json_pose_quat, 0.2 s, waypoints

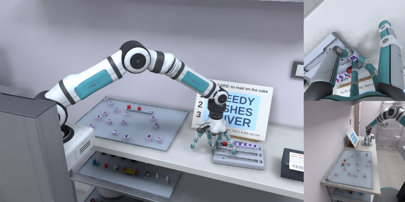R 479 -517 37, -1 0 -100, 99 10 -1, 18, tips 0 -18 146, 91 -29 145, 10 12 146, -9 14 146, -91 -29 144. Base. Camera -716 -707 860, 83 34 -45, 37 -93 -2
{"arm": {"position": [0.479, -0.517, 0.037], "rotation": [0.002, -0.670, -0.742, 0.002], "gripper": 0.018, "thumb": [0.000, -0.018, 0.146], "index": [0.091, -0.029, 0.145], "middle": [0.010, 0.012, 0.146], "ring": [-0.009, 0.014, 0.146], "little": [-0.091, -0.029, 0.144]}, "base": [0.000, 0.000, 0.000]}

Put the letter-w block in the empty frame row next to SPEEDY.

{"arm": {"position": [0.482, -0.532, 0.037], "rotation": [0.000, -0.670, -0.742, 0.002], "gripper": 0.004, "thumb": [0.000, -0.016, 0.145], "middle": [0.009, 0.012, 0.145], "ring": [-0.010, 0.013, 0.145], "little": [-0.091, -0.029, 0.145]}}
